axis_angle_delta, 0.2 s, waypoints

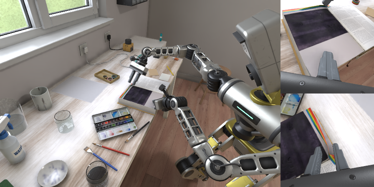R 381 -554 820, 53 23 -81, 46 -88 5, 26. L 317 -347 804, 11 -82 -57, -99 -12 -1, 0. Camera 695 277 1398, -33 -73 -60, -92 38 5

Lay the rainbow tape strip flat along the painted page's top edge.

right position: 0.1 0.1 1.4; rotation: 0.22 0.89 -0.40 0.2
left position: 0.1 0.1 -0.2; rotation: 0.96 0.20 0.19 0.3
